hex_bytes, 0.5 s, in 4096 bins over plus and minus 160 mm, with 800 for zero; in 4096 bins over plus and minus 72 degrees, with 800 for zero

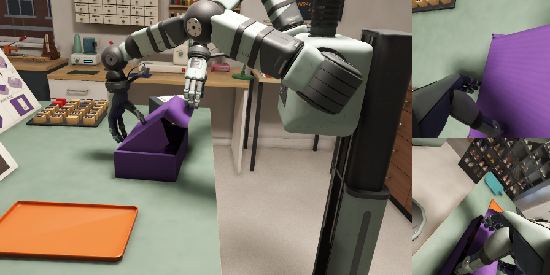R -10 262 983, 0 100 4, -16 4 -99, 81, tips 13 -11 103, 17 89 104, 3 89 105, -11 90 102. L -188 344 932, 58 74 -34, 64 -67 -38, 81, tips 13 8 103, 18 -89 104, 3 -89 105, -11 -90 102. Base. Camera 442, 2 36 93, 100 -5 0

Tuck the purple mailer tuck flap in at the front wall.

78E81B9687FE8017E60008008008008008008008008008008008008007FF7FB7FF800800800000800800800800800800800800800800800800800800800
